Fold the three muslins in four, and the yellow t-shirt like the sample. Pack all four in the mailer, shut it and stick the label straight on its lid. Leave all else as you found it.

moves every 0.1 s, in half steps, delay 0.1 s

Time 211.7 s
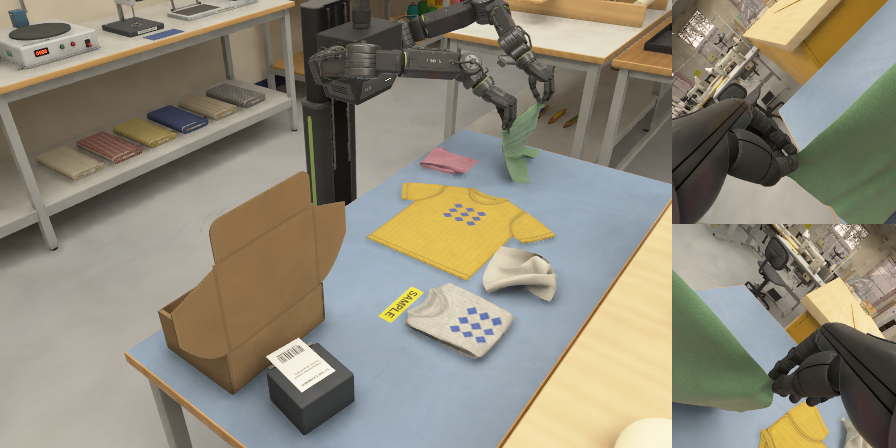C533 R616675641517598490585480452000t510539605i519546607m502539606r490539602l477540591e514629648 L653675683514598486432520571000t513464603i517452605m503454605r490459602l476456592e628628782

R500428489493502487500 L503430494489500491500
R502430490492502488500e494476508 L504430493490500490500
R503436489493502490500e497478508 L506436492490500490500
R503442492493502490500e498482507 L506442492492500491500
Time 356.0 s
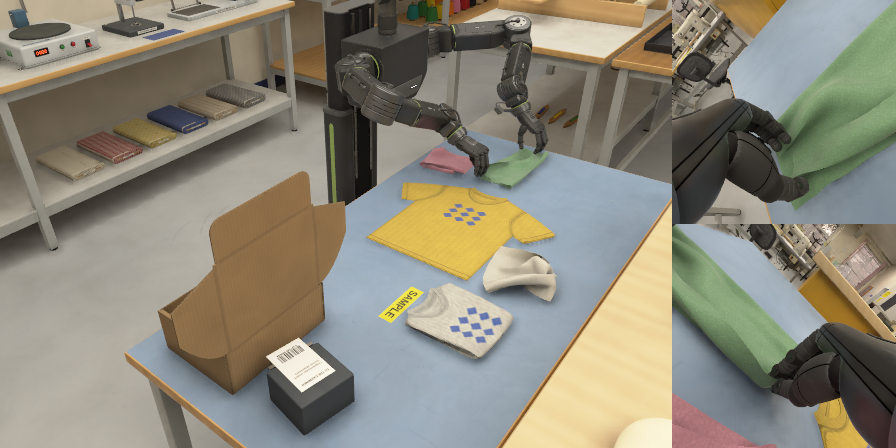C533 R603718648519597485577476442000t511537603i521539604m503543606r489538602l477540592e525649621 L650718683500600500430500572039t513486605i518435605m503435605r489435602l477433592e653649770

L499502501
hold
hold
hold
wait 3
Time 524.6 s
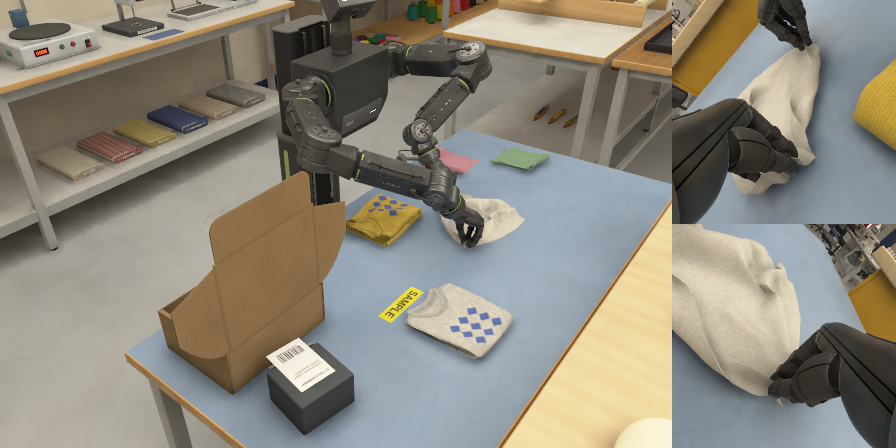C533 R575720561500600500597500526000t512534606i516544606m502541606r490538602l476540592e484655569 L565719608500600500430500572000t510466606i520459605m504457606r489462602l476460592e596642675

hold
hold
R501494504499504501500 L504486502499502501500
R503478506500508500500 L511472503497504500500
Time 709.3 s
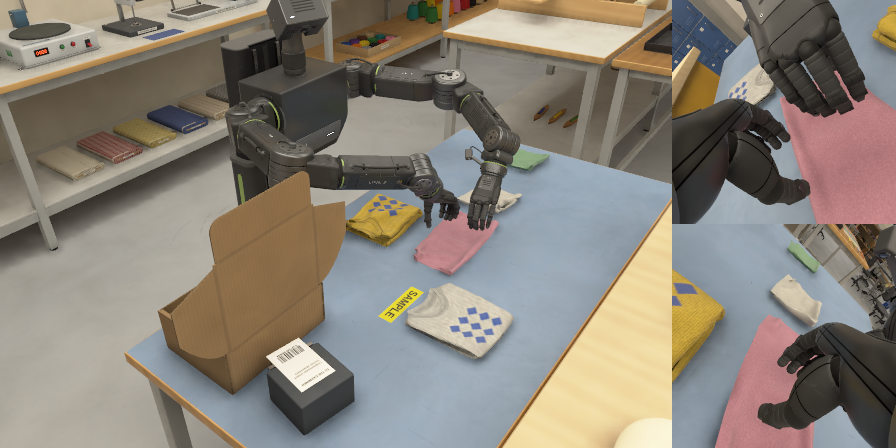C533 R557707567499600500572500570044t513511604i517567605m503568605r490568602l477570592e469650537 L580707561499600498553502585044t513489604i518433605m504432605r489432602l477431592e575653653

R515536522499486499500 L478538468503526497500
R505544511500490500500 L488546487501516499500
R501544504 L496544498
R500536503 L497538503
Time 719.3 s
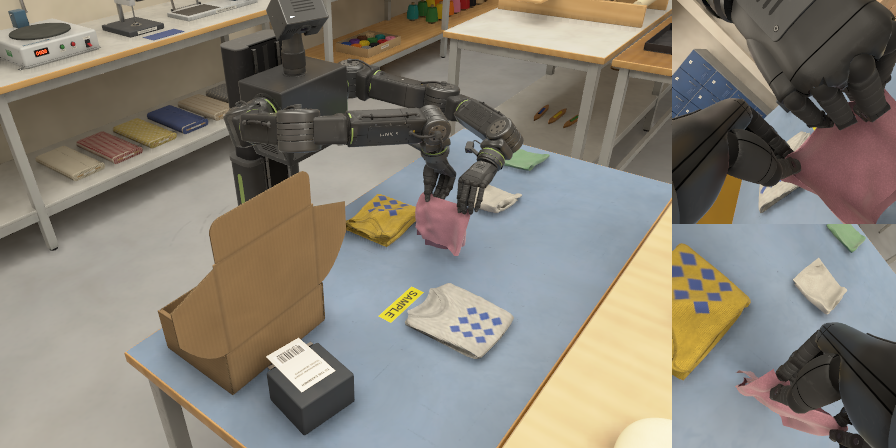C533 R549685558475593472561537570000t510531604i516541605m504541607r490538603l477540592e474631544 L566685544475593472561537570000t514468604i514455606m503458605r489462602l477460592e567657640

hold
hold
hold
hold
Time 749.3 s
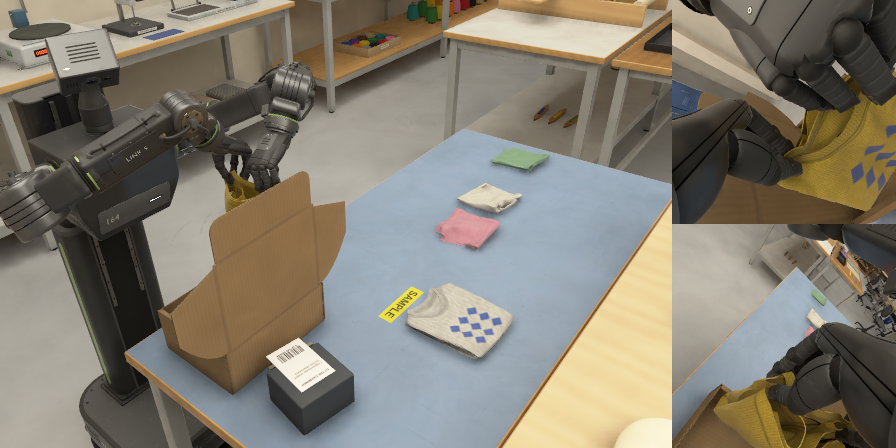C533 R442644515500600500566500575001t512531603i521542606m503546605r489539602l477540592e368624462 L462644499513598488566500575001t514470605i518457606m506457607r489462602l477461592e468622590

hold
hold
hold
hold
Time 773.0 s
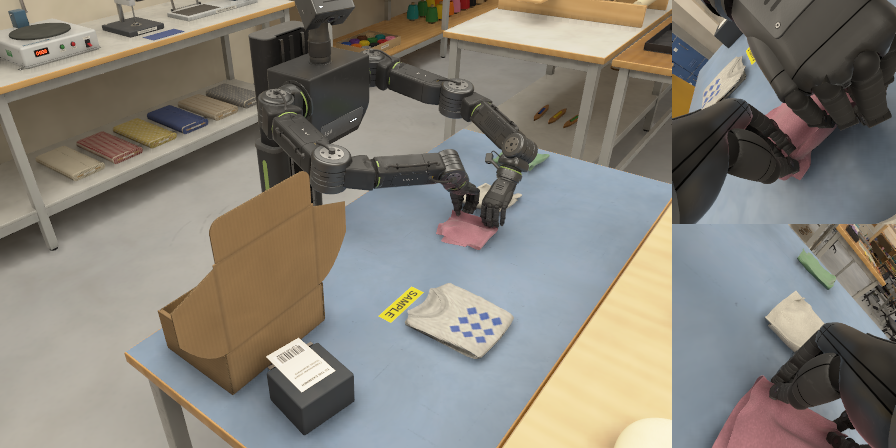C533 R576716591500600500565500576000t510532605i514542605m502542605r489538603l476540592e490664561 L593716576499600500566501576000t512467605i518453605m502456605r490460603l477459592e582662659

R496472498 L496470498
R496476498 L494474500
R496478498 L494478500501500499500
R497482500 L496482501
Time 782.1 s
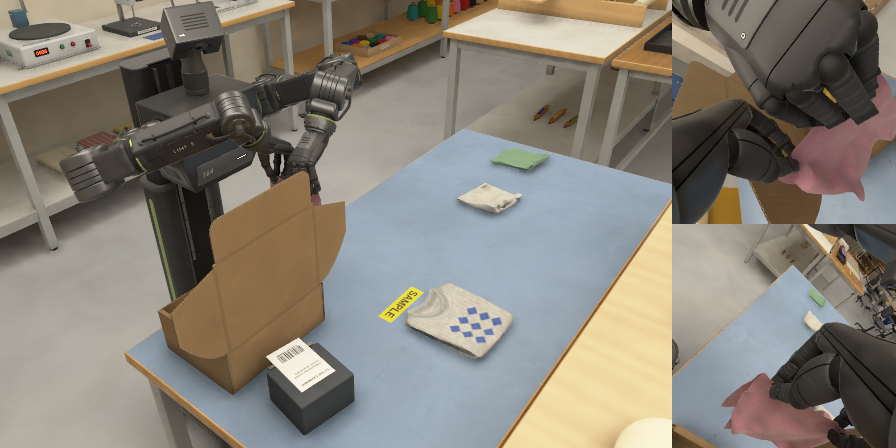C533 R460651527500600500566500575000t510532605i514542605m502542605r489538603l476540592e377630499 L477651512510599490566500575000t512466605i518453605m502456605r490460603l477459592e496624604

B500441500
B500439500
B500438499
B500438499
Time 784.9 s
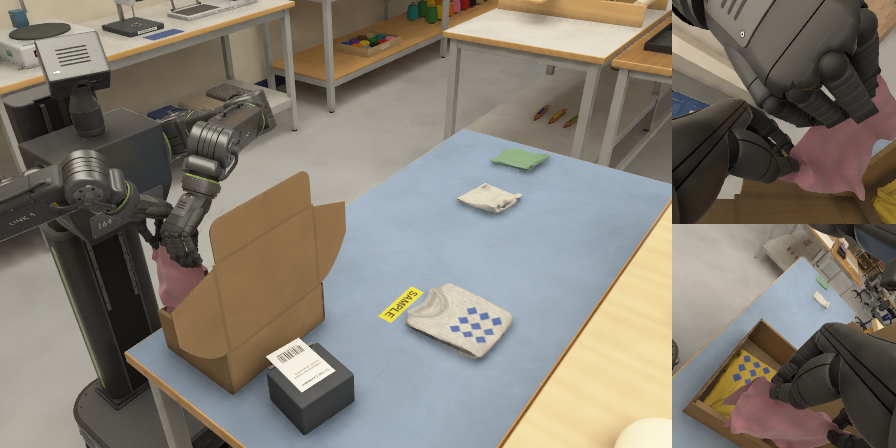C533 R413651472500600500566500575000t510532605i514542605m502542605r489538603l476540592e329630444 L430651457510599490566500575000t512466605i518453605m502456605r490460603l477459592e449624550

hold
hold
hold
hold
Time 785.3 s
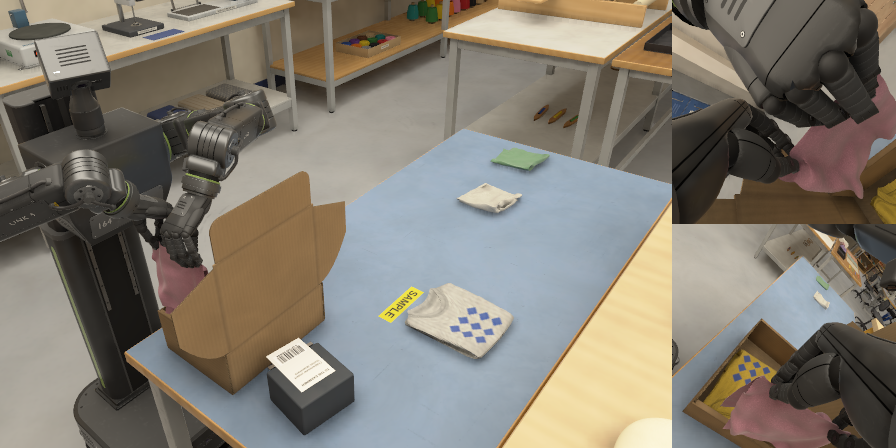C533 R413651472500600500566500575000t510532605i514542605m502542605r489538603l476540592e329630444 L430651457510599490566500575000t512466605i518453605m502456605r490460603l477459592e449624550

hold
hold
hold
hold
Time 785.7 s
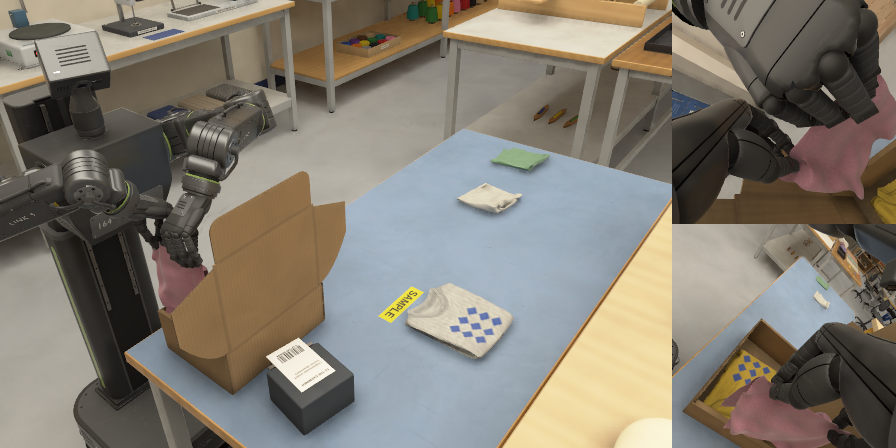C533 R413651472500600500566500575000t510532605i514542605m502542605r489538603l476540592e329630444 L430651457510599490566500575000t512466605i518453605m502456605r490460603l477459592e449624550

hold
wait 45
R511498515 L511498515
R523498528 L523498528
R538500544 L538500544
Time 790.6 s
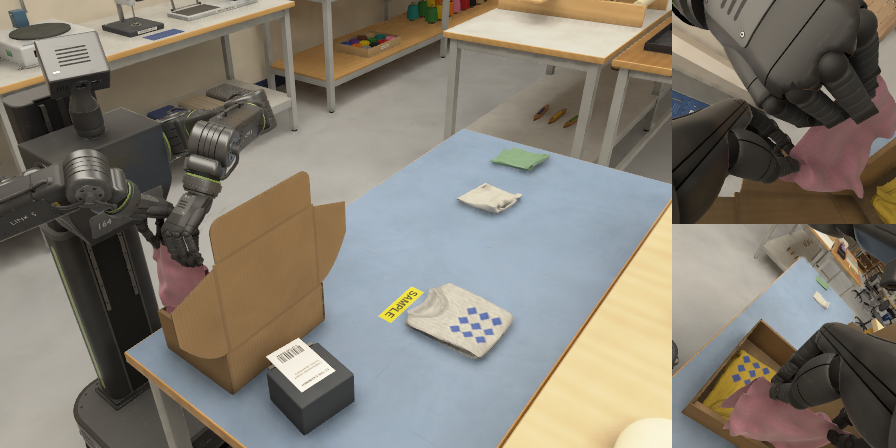C533 R413651473500600500566500575000t510532605i514542605m502542605r489538603l476540592e330630444 L430651458511599490566500575000t512466605i518453605m502456605r490460603l477459592e449624550

R548500554 L549500555
R556502566e562482516 L557502564e541506555
R561504571e569480521 L563504570e540506564
R565504576e574480526 L567504574
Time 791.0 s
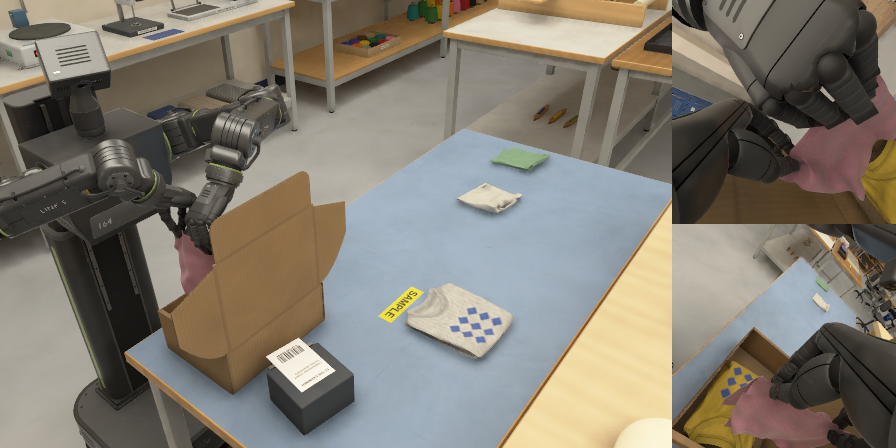C533 R422652483500600500566500575000t510532605i514542605m502542605r489538603l476540592e338627446 L439652468511599490566501575000t512466605i518453605m502456605r490460603l477459592e456625559

R567506574e577484529 L568504576
R567508574499498499500e577488532 L568508576
R567512574e578490537 L567512574
R566518573e577496538 L566520573
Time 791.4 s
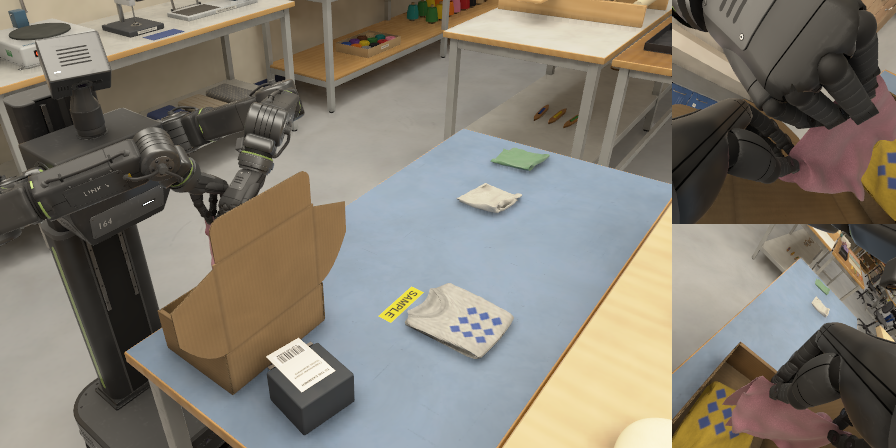C533 R433653494499600500566501575000t510532605i514542605m502542605r489538603l476540592e352624451 L450653479511599490566501575000t512466605i518453605m502456605r490460603l477459592e463627572

R561528571e571502538 L561526569
R555538561e563510532 L555536561
R545546551e553514527 L545544551
R531544536 L531546536
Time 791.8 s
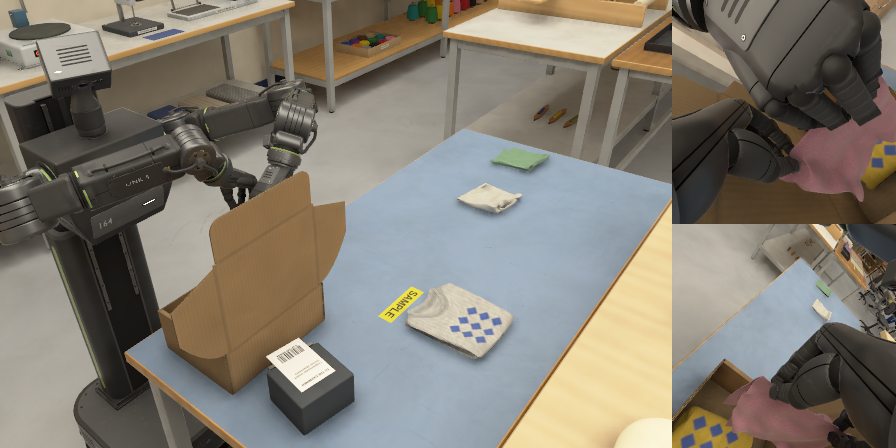C533 R446659508499600499565501576000t510532605i514542605m502542605r489538603l476540592e365623458 L463658493511599490566501575000t512466605i518453605m502456605r490460603l477459592e468631583

R519540523 L519540523
R507526510 L508526512
hold
hold
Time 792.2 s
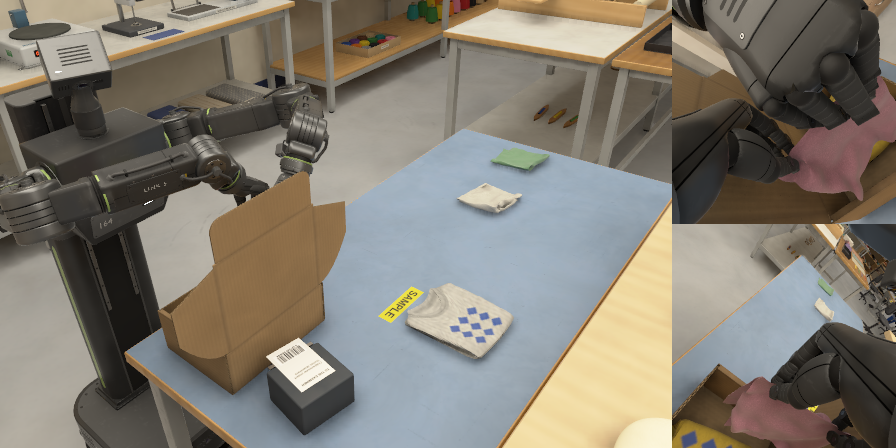C533 R450665512500600499566501575000t510532605i514542605m502542605r489538603l476540592e370626460 L467665497510599490566501575000t512466605i518453605m502456605r490460603l477459592e470635589

hold
hold
hold
hold
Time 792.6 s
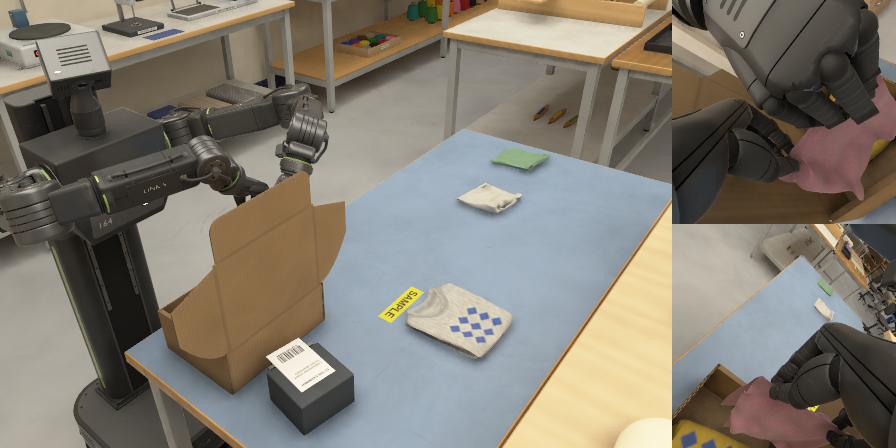C533 R450665512500600499566500575000t510532605i514542605m502542605r489538603l476540592e370626460 L467665497510599490566500575000t512466605i518453605m502456605r490460603l477459592e470635589

L496498498
R496498498 L494498497
hold
R496500498
hold
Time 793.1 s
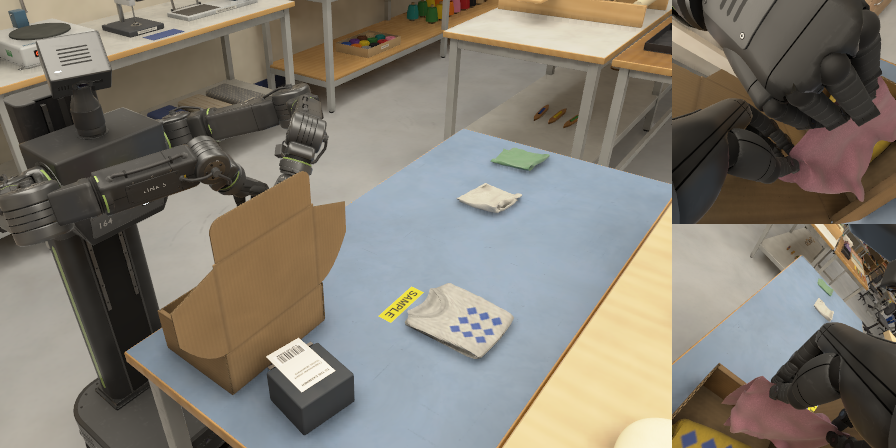C533 R450665511500600499566500575000t510532605i514542605m502542605r489538603l476540592e370626460 L466665496510599490566500575000t512466605i518453605m502456605r490460603l477459592e470635588

hold
hold
hold
R494526497503500497500 L496526496504500496500
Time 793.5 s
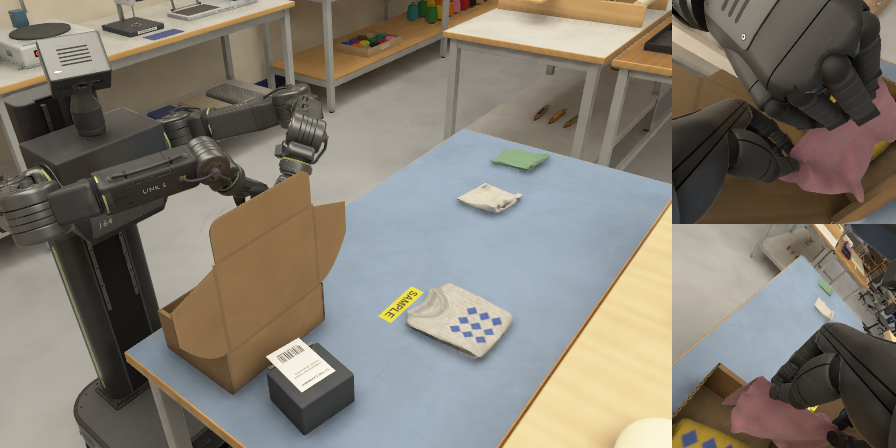C533 R450665511500600499566500575000t510532605i514542605m502542605r489538603l476540592e370626460 L466665496510599490566500575000t512466605i518453605m502456605r490460603l477459592e470635588

R492552494506500497500 L493554493509500495500
R486570485e488538476 L488572484510500493500
R478570477e481534474 L481572477507500493500
R468562469e471526472 L469562466
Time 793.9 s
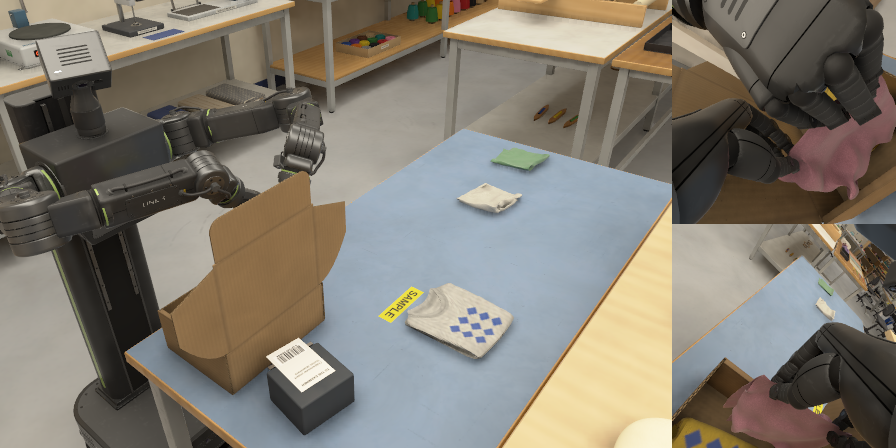C533 R449673510501600502566498575000t510532605i514542605m502542605r489538603l476540592e369631457 L466673495513599494566496575000t512466605i518453605m502456605r490460603l477459592e470637586

R459554462497500503500 L460554460503500497500
R456550456494500503500 L456548456
R458550455493500507500 L456550453e490514452
R458550455493500507500 L459550453e489514453
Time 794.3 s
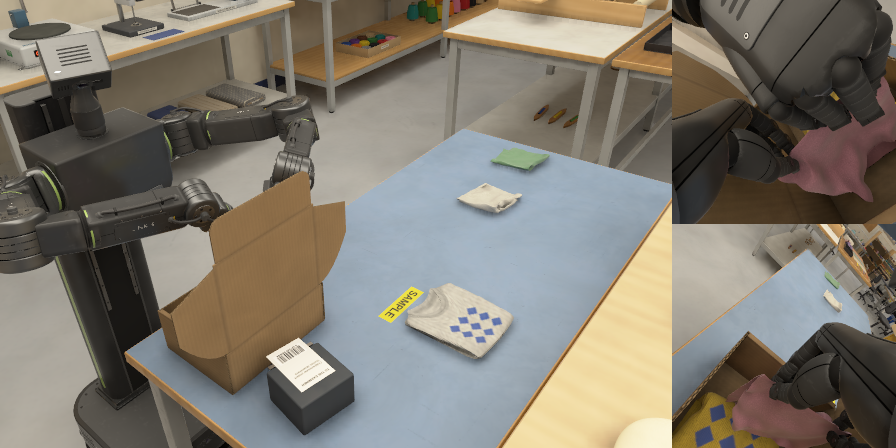C533 R444682505501600501566499575000t510532605i514542605m502542605r489538603l476540592e363635452 L461683489515599497566493575000t512466605i518453605m502456605r490460603l477459592e469640579

R459550456493500507500 L459550453
R460552458493500507500 L460552458497500500500
R462554459491500508500 L460552458496500501500
R460556460490500510500 L462554459
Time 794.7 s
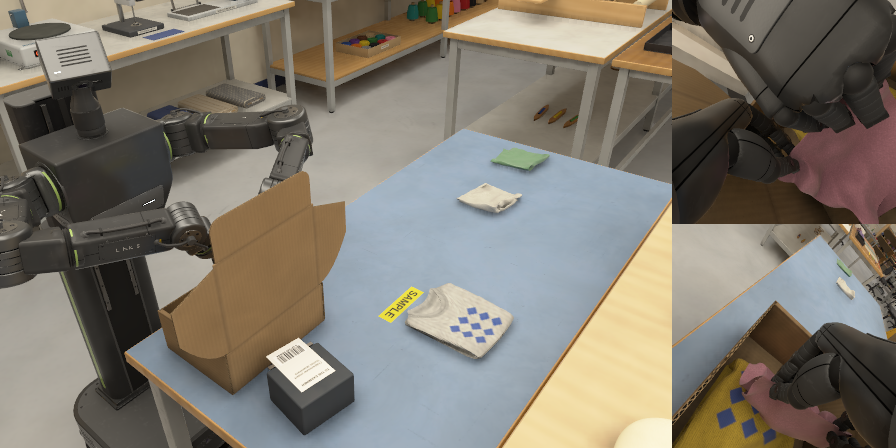C533 R436693495496600496565505575000t510532605i514542605m502542605r489538603l476540592e357638448 L453693480515599497566492575000t512466605i518453605m502456605r490460603l477459592e467643571

R462556462488500508500e479512489 L463556461497498503500
R462556462488500508500e479512489 L462558462497500503500
R467552465491500508500e485510492 L466554464496500501500
R475536477494500505500e493512496 L477536475496500501500
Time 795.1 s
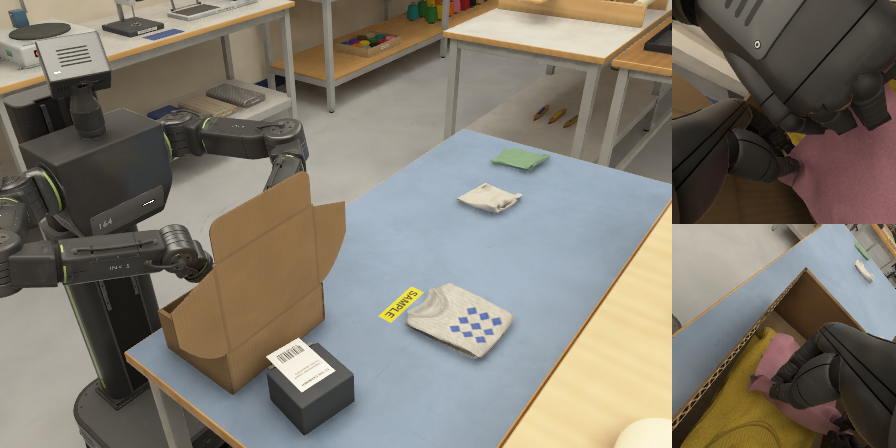C533 R429704487491599490565513575000t510532605i514542605m502542605r489538603l476540592e352641446 L446704472513599496565494575000t512466605i518453605m502456605r490460603l477459592e465649563

L488518490
hold
hold
hold
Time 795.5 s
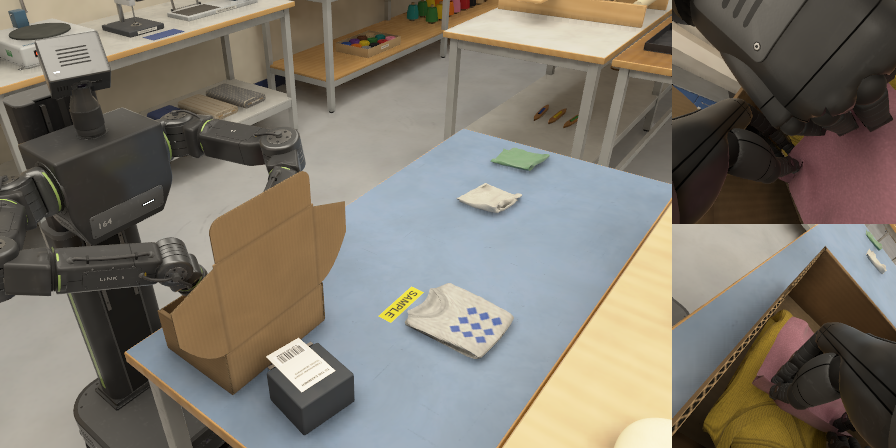C533 R426708484489599488565517575000t510532605i514542605m502542605r489538603l476540592e351642445 L443709469513599494565496575000t512466605i518453605m502456605r490460603l477459592e463652560

hold
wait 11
R497500500499500501500 L497498500499500501500
R496500498497500503500 L496498498497500503500
R493500496494500505500 L495498494496500504500
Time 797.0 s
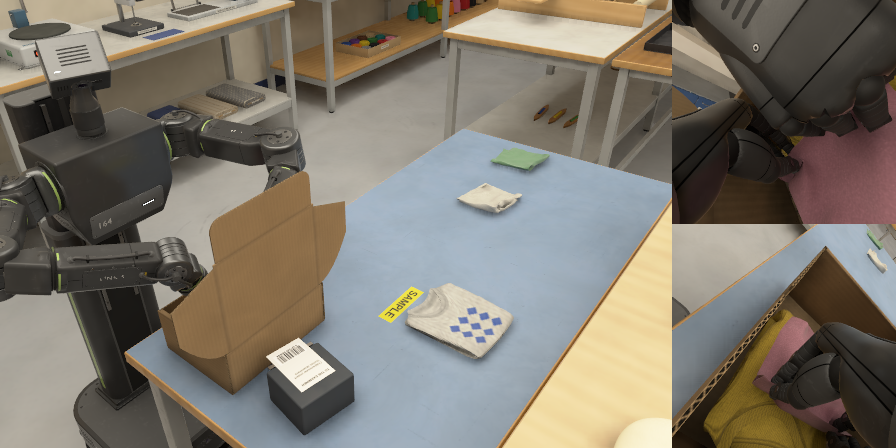C533 R426708484488598487565517574000t510532605i514542605m502542605r489538603l476540592e351642445 L443708469512599494566497575000t512466605i518453605m502456605r490460603l477459592e463652560

R492500494493500504500 L493500493493500504500
R490500493491500505500 L490500493491500505500
R490500493493500507500 L492500494491500505500
R492500494494500505500 L493498496494500505500
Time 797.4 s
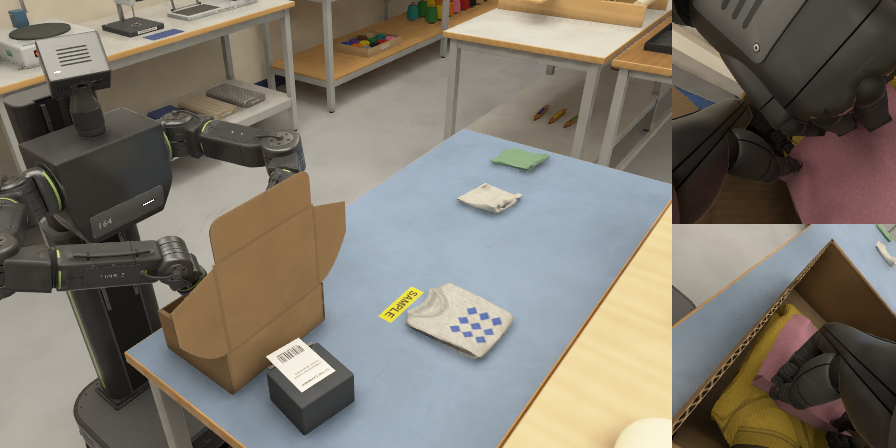C533 R424709482485597483564523574000t510533605i514542605m502542605r489538603l476540592e351641445 L441709467509599490566502575000t512466605i518453605m502456605r490460603l477459592e463653560

R494500497496500504500 L494500497496500504500
L496500498
hold
hold
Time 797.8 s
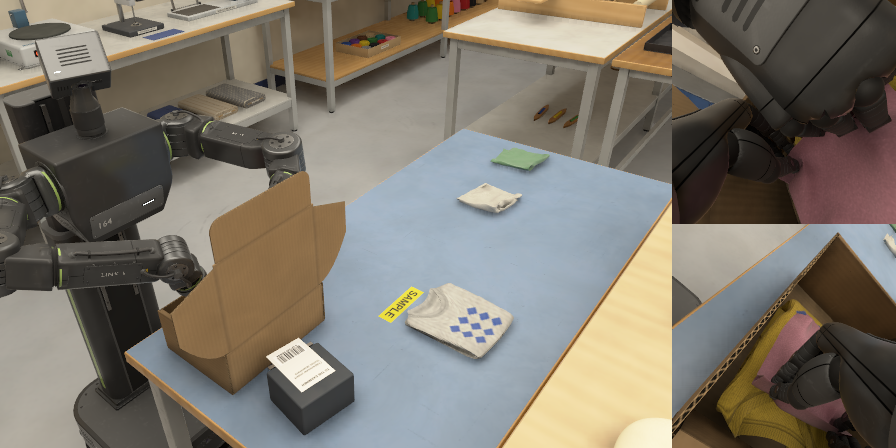C533 R424709481483597481563526573000t510533605i514543605m502542605r489538603l476540592e351640446 L440709466507599487565505575000t512466605i518453605m502456605r490460603l477459592e463655560

hold
hold
hold
L500498503
R498500504
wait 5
R497498500499500501500t504519492i502489496m502496498r500501500l500501500 L499498501499500501500t502482492i499509497m501505498r500499500l499499500
R496498498496500501500t503508497i502498499m501504500r499509501l499507501 L497498500497500503500t501494496i500501499m501497499r499492500l498493501
R496498498494500503500t502493499i502512500m501512500r500515500l498516501 L496498498494500503500t500508499i500492500m501488500r500486500l498483501
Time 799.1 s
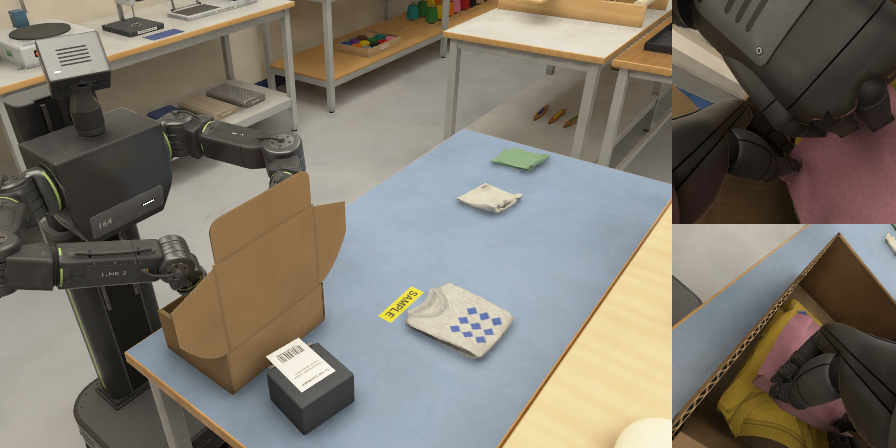C533 R423709481483597480563526573000t511532605i515543605m502542605r489539603l477540592e352640446 L440709466507599487565505575000t512466605i517452605m503456605r490459603l477458592e464655561

R496498498496500504500t501487500i502517501m500513500r499519501l500519500 L494500497494500503500t500515500i500488500m501488500r500484501l500483500
R494498497496502504500t501485500i502517499m500513500r501511499 L494500497496500504500t500517501i500488500m500488500r501491499l501488499
R494498497496502504500t500491500i501509499r501507499 L494500497496500504500t500510501i500494500m500494500r500493499
R494498497494500503500r501503499l501503499 L494498497496500504500t500503500i500499500l501497499
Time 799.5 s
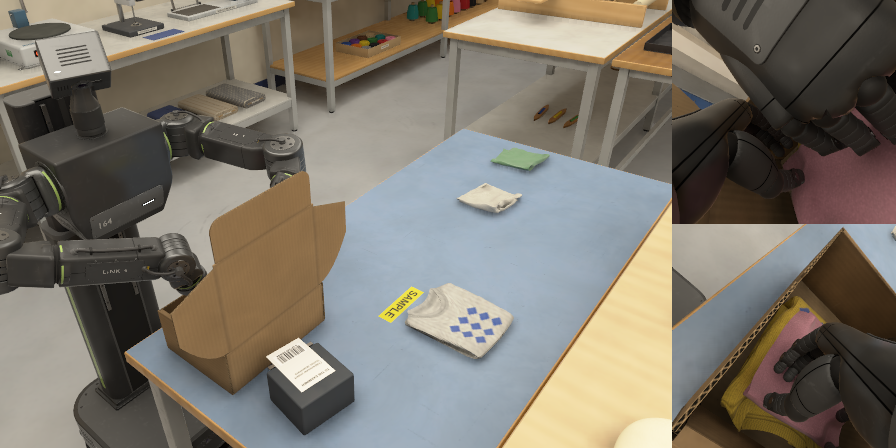C533 R423709481481596478563529572022t512522604i518557606m503556605r489557603l476559592e352639446 L440709465505599484565509575023t513478604i517442605m504443605r490444603l476441593e464656561

R494498497494500503500m500501500 L494498500496500504500
R494498497496500504500 L494498500496500504500
R496498498496500504500 L496498498494500503500
L496498498
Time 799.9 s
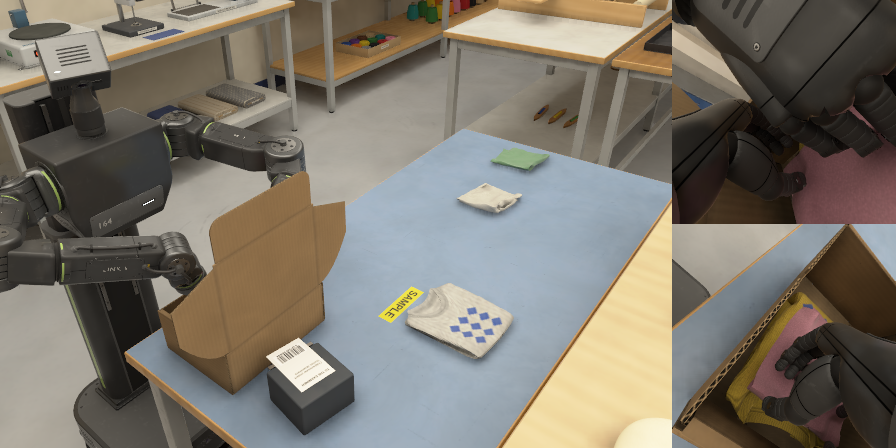C533 R422709479478594475562533571029t512518604i518560605m503560605r490560602l477562591e352639446 L439709464502598481565513575028t513481604i517440605m503440605r489440602l477438592e464658561

hold
R499498501
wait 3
R497490500501500499500 L497490500e497490491
R496480498 L497480500501500501500
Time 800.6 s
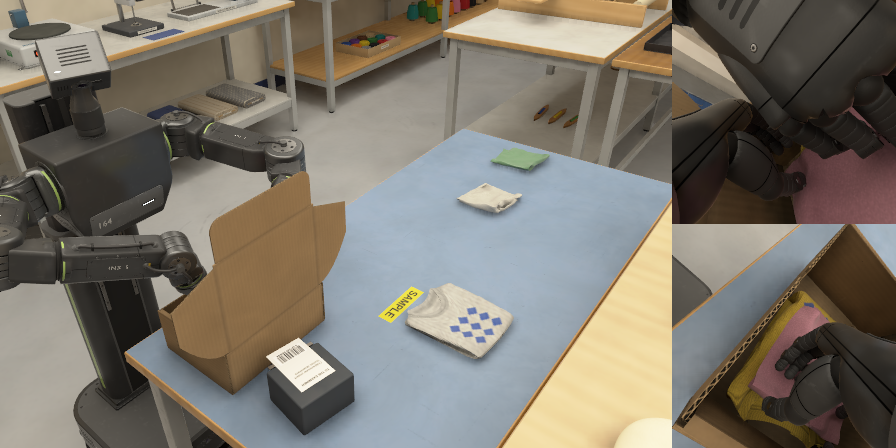C533 R422708479477594474562535571029t512518604i518560605m503560605r490560602l477562591e353638447 L439709464502598480565514575028t513481604i517440605m503440605r489440602l477438592e464658562

R496468498503500497500 L494466500
R494458500e489484500 L496458501
R497450503506500495500e482482498 L496450504501500499500
R498444504509498492500e477486496 L498444507503500497500
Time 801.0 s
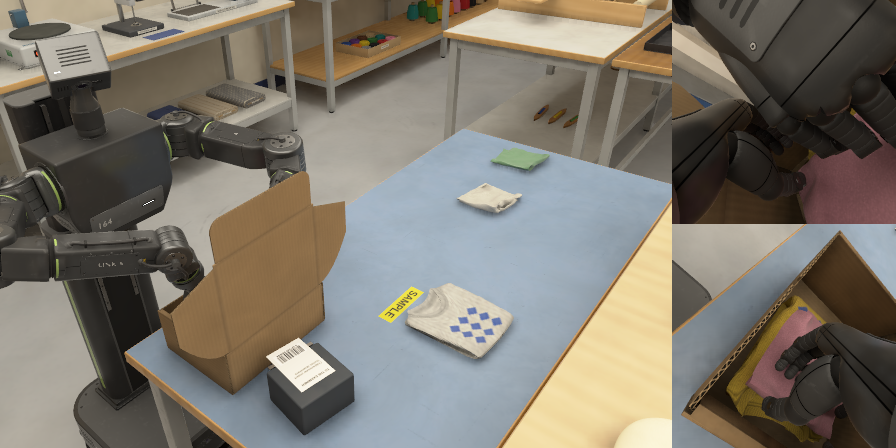C533 R421704479479595475562533571029t512518604i518560605m503560605r490560602l477562591e351637446 L438704464501598481565514575028t513481604i517440605m503440605r489440602l477438592e464655561

R498442507513500491500e476490495 L498442510
R498442510513500491500 L500442511503500497500
R500442511512500492500 L501442513503500497500
R501444513510500490500 L502444514503500497500
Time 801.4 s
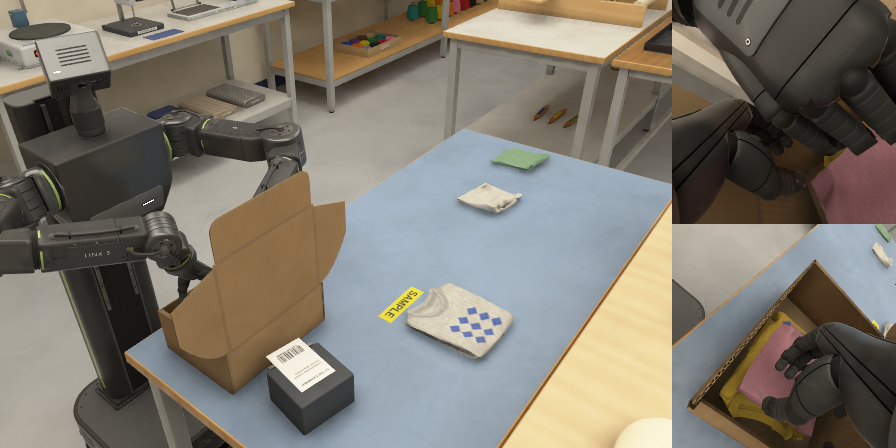C533 R421694480484597481564524573029t512518604i518560605m503560605r490560602l477562591e346634446 L438694465503598482565512575028t513481604i517441605m503440605r489440602l477438592e464649562

R502448514509500492500 L502446514503500497500
R501452513507500493500 L502450514
R501460510507500496500 L502458511501500499500
R501468507504500496500 L501468510501500499500
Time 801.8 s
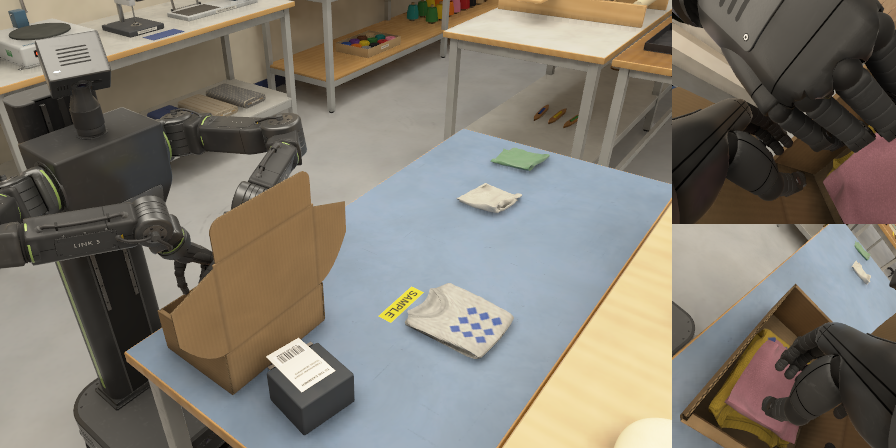C533 R422684482489599487565517574029t512518604i518560605m503560605r490560602l477562591e343632445 L439684467504599484565510575028t513481604i517441605m503440605r489440602l477438592e464644564

R500482506503500497500
hold
hold
hold
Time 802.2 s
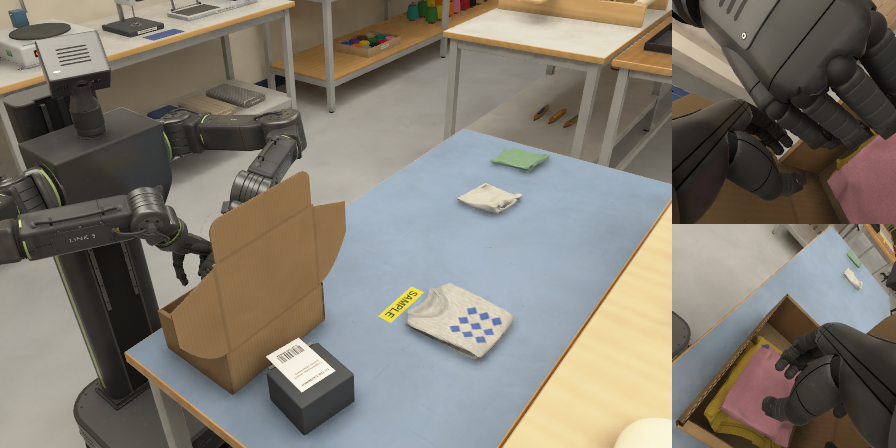C533 R422680483491599489565514575029t512518604i518560605m503560605r490560602l477562591e342632445 L439680468505599484565509575028t513481604i517441605m503440605r489440602l477438592e464642564

hold
B500505500
B500514500
R503498506 L503498506 B500525500
B500535500
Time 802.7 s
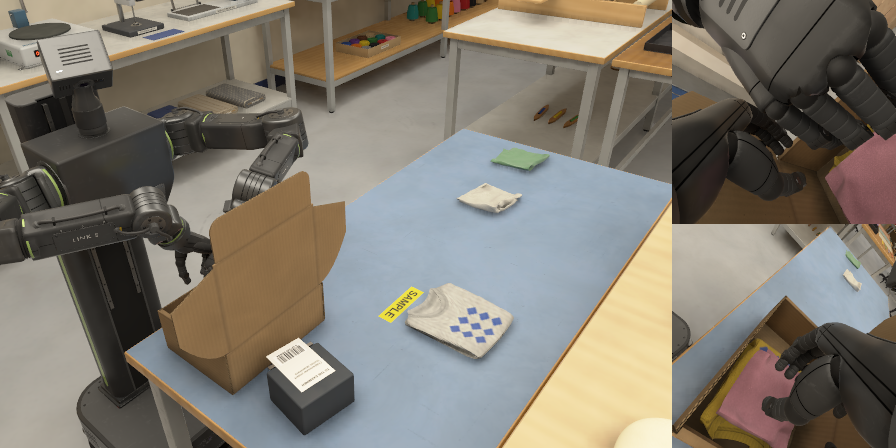C533 R424680485491599490565513575029t512518604i518560605m503560605r490560602l477562591e344632447 L441680470505599485565508575028t513481604i517441605m503440605r489440602l477438592e466642566

B500543500
B499550500
B499557500
B500562500
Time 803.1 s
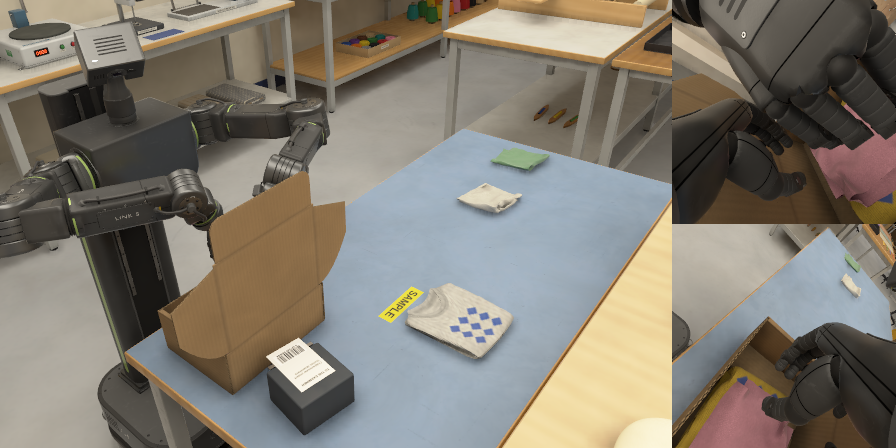C533 R438680501491599489565514575029t512518604i518560605m503560605r490560602l477562591e356632461 L455680486505599484565509575028t513481604i517441605m503440605r489440602l477438592e478642580

L501498504500500500500 B500565501
B499567501
B499568500
B500566500
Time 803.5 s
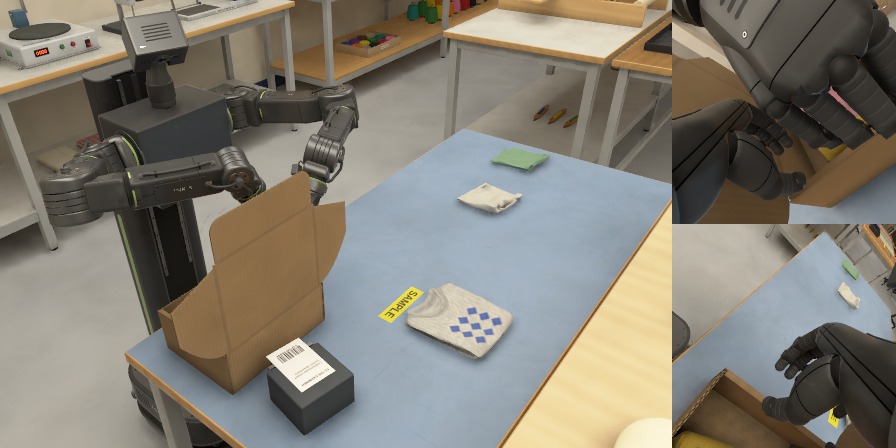C533 R457680523491599489565514575029t512518604i518560605m503560605r490560602l477562591e375632482 L474680508505599485565509575028t513481604i517441605m503440605r489440602l477438592e496642602

L497498503 B500563500
B500558500
B500552500
B500545501
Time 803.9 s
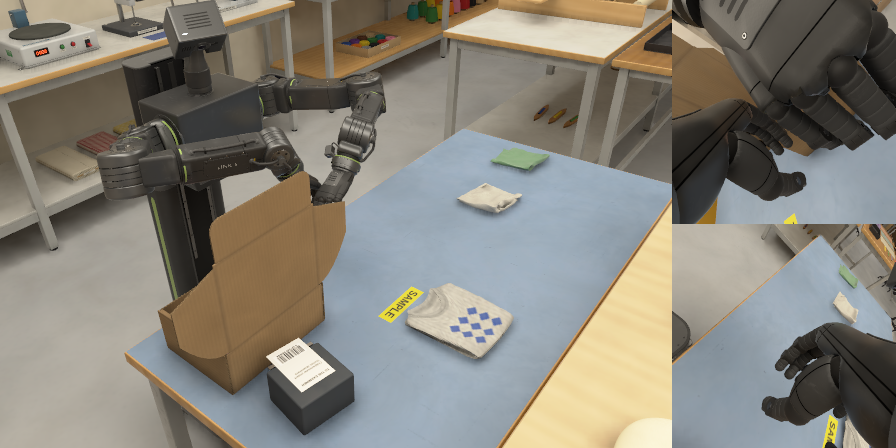C533 R474680544491599489565514575029t512518604i518560605m503560605r490560602l477562591e393632503 L492680529505599484565509575028t513481604i517441605m503440605r489440602l477438592e514642622

B499537501
B499528500
B500518500
B500508500
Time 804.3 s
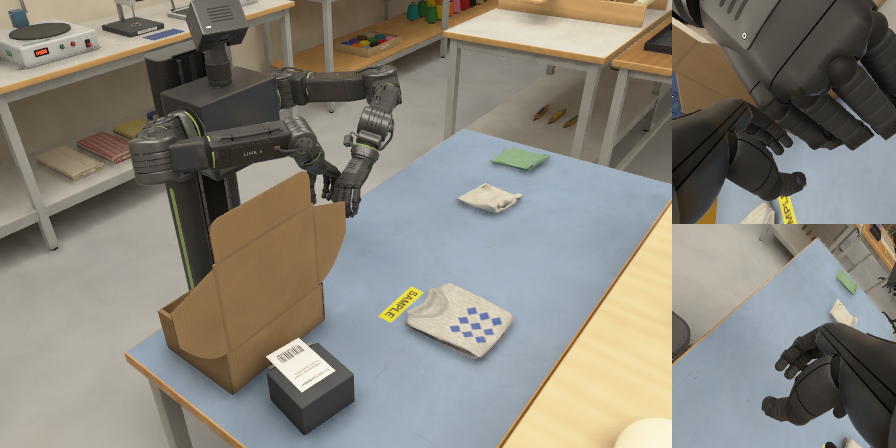C533 R484680555491599489565514575029t512518604i518560605m503560605r490560602l477562591e404632516 L501680541505599484565509575028t513481604i517441605m503440605r489440602l477438592e525642635

B501506500
B503512500
B504522500
B506532500
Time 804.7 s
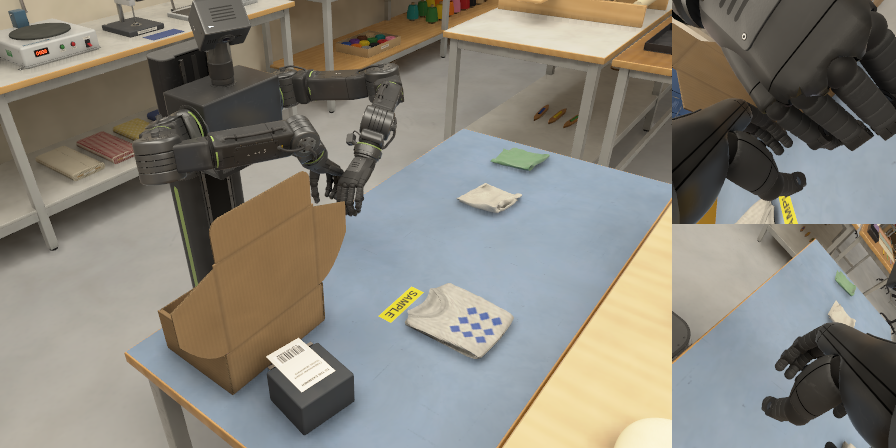C533 R486680557492599490565513575029t512518604i518560605m503560605r490560602l477562591e407632519 L503680542505599485565508576028t513481604i517441605m503440605r489440602l477438592e529642638

B508541500
B509549500
B510555500
B511560501
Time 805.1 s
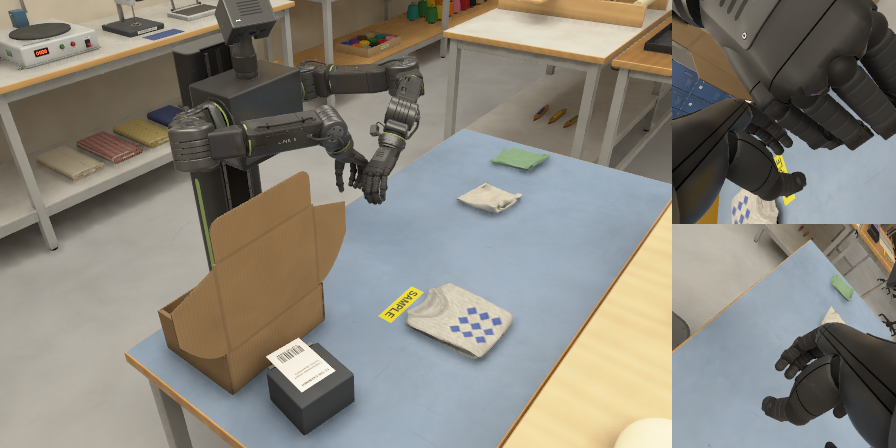C533 R500680568491599489565514575029t512518604i518560605m503560605r490560602l477562591e421632530 L517680553505599485565509576028t513481604i517441605m503440605r489440602l477438592e542642650

B512564501
B512566500
B512566500
B512565501
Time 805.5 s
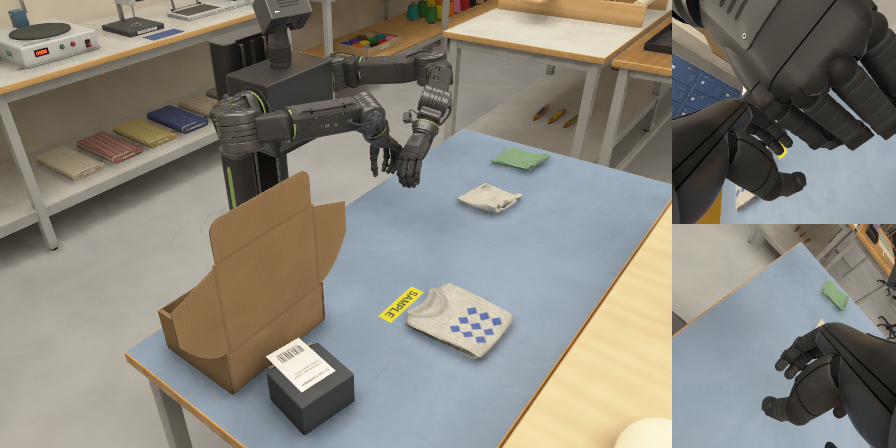C533 R525680588491599489565514575029t512518604i518560605m503560605r490560602l477562591e443632547 L542680573505599485565509576028t513481604i517441605m503440605r489440602l477438592e564642667

B512563501
B511559500
B510553500
B508546501
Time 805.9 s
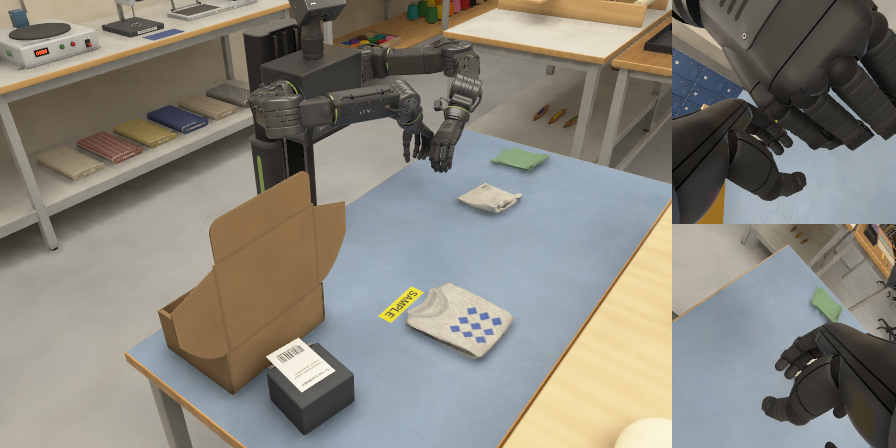C533 R547680605491599489564514575029t512518604i518560605m503560605r490560602l477562591e465632565 L564680590505599484565509576028t513481604i517441605m503440605r489440602l477438592e586642685

B507539501
B505530500
B504520500
B502510500
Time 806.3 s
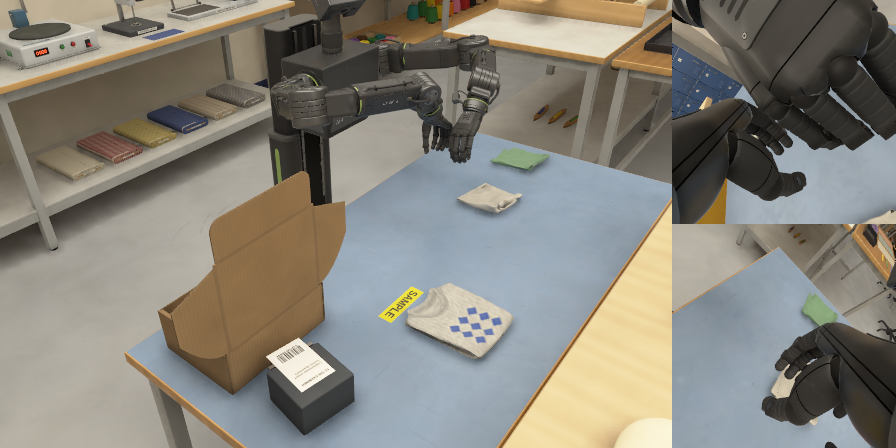C533 R560680616491599489564514575029t512518604i518560605m503560605r490560602l477562591e479632576 L577680601505599484565509576028t513481604i517441605m503440605r489440602l477438592e600642696

hold
hold
hold
hold
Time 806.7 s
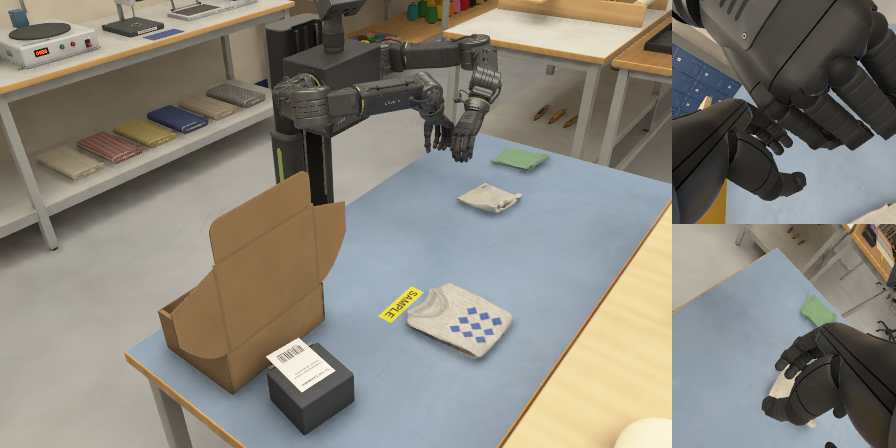C533 R560680616491599489564514575029t512518604i518560605m503560605r490560602l477562591e481632578 L577680601505599485565508576028t513481604i517441605m503440605r489440602l477438592e602642698

hold
hold
hold
R499500501t500499500i500501500m500501500r500502500l500502500 L499500501t500501500i500499500m500499500
